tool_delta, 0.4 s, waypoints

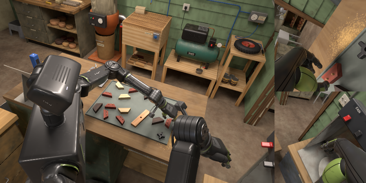R 252 561 311, 0 100 0, 98 0 19, 96, tips 15 -12 123, 21 106 124, 4 106 125, -13 107 122, -28 104 102. L 267 926 780, 13 95 30, -92 0 40, 20, tips 15 -22 125, 15 -71 125, 7 -43 74, -10 -40 66, -21 -39 59. Base. Camera 991, 5 67 74, 100 -7 0

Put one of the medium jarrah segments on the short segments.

R500500500500500500500 L509499526500500501499t500500500m500500500r500500500l500500500 B500500500
